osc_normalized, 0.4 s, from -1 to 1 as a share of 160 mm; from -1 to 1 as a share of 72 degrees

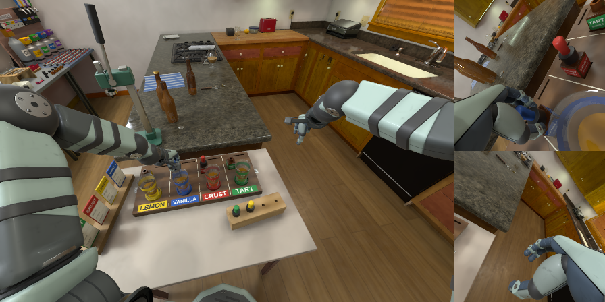R 637 -131 251, 0 0 -100, 100 1 0, 46, tips 12 10 104, 20 68 106, 6 68 106, -9 34 55. L 526 339 84, -1 0 -100, -99 -14 1, 22, tips 13 -21 104, 20 -56 105, 5 -56 105, -8 -36 47. Base. Camera 133 19 642, 68 16 -71, 22 -98 0

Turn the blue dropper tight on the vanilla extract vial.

[0.000, 0.004, 0.000, 0.000, 0.000, 0.000, -0.14, 0.000, 0.000, 0.000, 0.000, 0.000, 0.000, 0.000, 0.000, 0.000, 0.000, 0.000, 0.000, 0.004, 0.002, -0.003, -0.005, -0.005, -0.632, 0.82, 0.000, 0.000, 0.000, 0.000, 0.000, 0.000, 0.000, 0.000, 0.000, 0.000, 0.000, 0.000, 0.000, 0.000, 0.000]
